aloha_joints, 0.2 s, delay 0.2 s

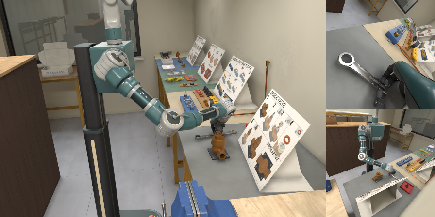R joints 46 15 -56 70 78 -74 -76, 520 64 -2, 7 4 -100, -36 93 1, 6, tips 17 32 106, 18 61 108, 7 45 62, -10 43 56, -22 42 51. Torso joints 752. Base. Camera 434 -1358 684, -12 93 -34, 99 11 -6
[0.795, 0.259, -0.973, 1.220, 1.363, -1.296, -1.327, 0.06, 0.017, 0.032, 0.106, 0.018, 0.061, 0.108, 0.007, 0.045, 0.062, -0.010, 0.043, 0.056, -0.022, 0.042, 0.051, 0.752, 0.000, 0.000, 0.000]

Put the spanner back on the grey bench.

[0.795, 0.257, -0.974, 1.219, 1.362, -1.295, -1.325, 0.10, 0.016, 0.029, 0.107, 0.018, 0.063, 0.108, 0.007, 0.045, 0.062, -0.010, 0.043, 0.056, -0.022, 0.042, 0.051, 0.752, 0.000, 0.000, 0.000]
